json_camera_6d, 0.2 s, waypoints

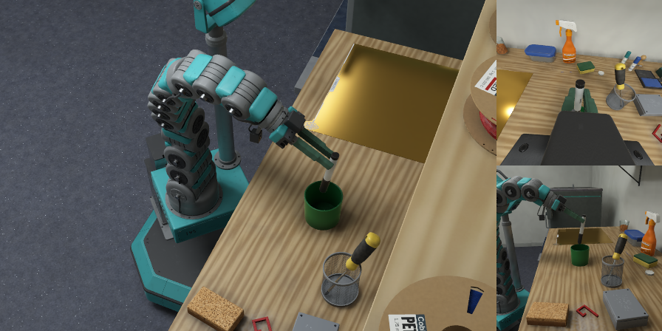R 176 -13 1595, 79 59 17, -41 71 -58, 16. Camera 2317, -4 -64 -77
{"arm": {"position": [0.176, -0.013, 1.595], "rotation": [0.459, -0.386, -0.800, -0.407, 0.709, -0.576], "gripper": 0.016}}

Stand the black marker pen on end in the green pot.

{"arm": {"position": [0.178, -0.011, 1.595], "rotation": [0.441, -0.385, -0.811, -0.410, 0.717, -0.563], "gripper": 0.000}}
